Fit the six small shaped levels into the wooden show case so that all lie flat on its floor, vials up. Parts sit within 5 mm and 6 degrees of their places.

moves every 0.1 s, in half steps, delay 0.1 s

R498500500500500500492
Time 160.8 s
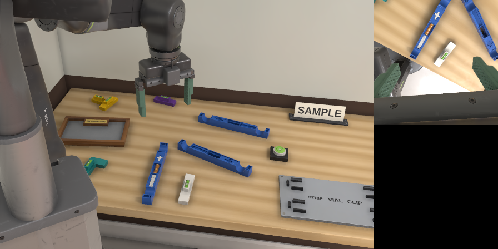C535 R488634461500600500588500548110e435540394

R506504501500502500500
R523510505500504500483
R548522512500508500500
R573536519500514500475
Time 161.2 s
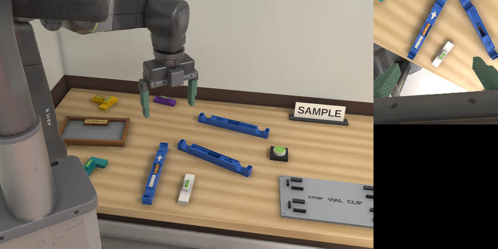C535 R492636462500600500589500546100e437540396

R592546522500518500500
R600550525500522500491
R604550527500526498500
R606552527500528498491
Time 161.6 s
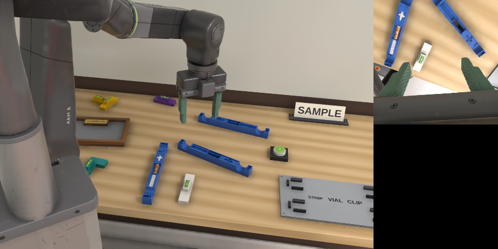C535 R512646467499600500595501532076e449544410

R606552527502530498500
R606552527502530498492
R604552527500530498500
R604552527500528498491
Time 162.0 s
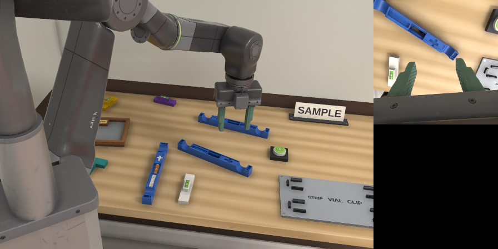C535 R535657473499600500599501511059e467554424

R604552527500528498500
R604554527502526498500
R596552526502522500500
R586548523500518500500
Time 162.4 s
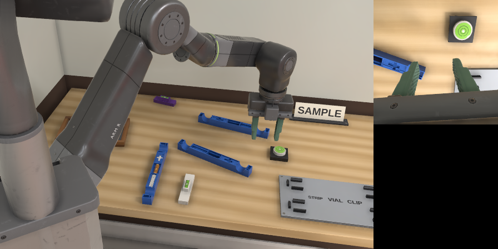C535 R558669479500600500600500491050e484569435

R567538518500514498500
R544528511502508498500
R521512505502504498500
R506504501
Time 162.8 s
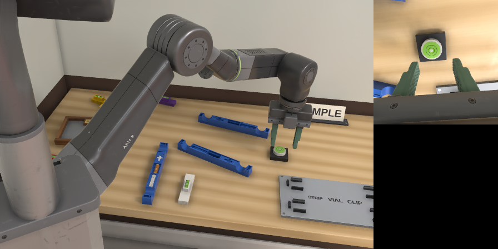C535 R571677482499600500598501482050e496583440

hold
hold
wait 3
R498496500
hold
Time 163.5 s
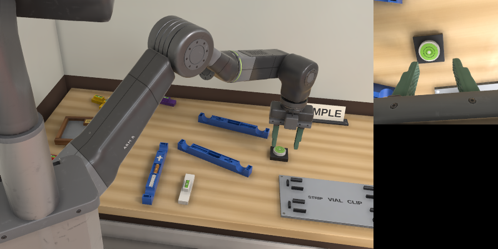C535 R572677482500600500598500482050e496583440

hold
R496500501
R493504507
R490512515
R490518517
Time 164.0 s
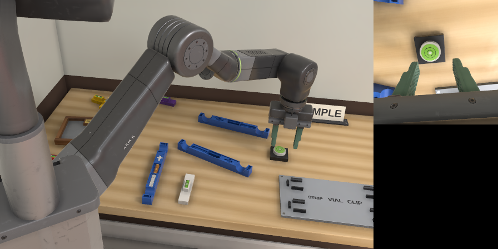C535 R571677483500600500598500482050e496583441

R492522513500498500500
R495522507
R496522501500500500493
R498518498
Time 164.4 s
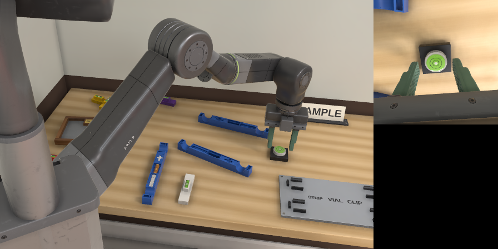C535 R570682486500600500599500483050e496586443

R500512498
R500506500
hold
hold
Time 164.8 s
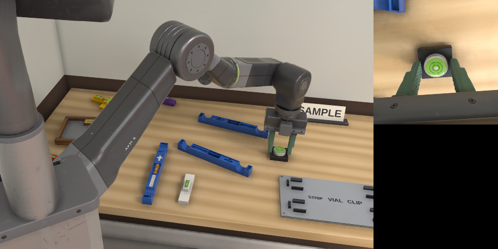C535 R570685486500600500598500483043e497587444

R498498498500500500482
hold
hold
hold
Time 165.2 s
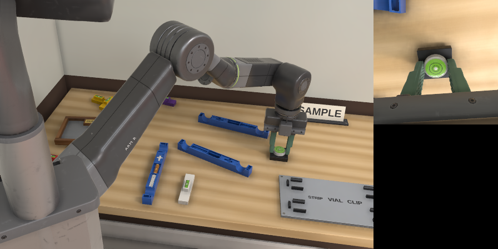C535 R570686486500600500598500483034e497587444

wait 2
R498480500
R494458501
R474436503
R446428507500498500500
R411442515500496500500
